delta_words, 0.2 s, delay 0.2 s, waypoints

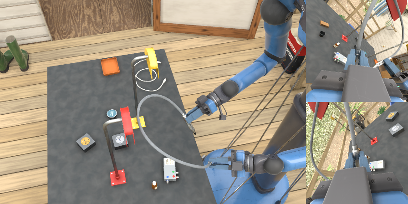R 138 1069 708, -82 27 -50, -26 60 76, 17. L 222 1091 514, -96 24 14, -4 -63 78, 14. Base. Camera 1363, -1 80 60, 100 1 0

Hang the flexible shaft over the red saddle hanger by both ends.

R left 19 up 72 near 7 tipaway 0 close 17 L left 19 up 72 near 6 tipaway 0 close 14 B500500500
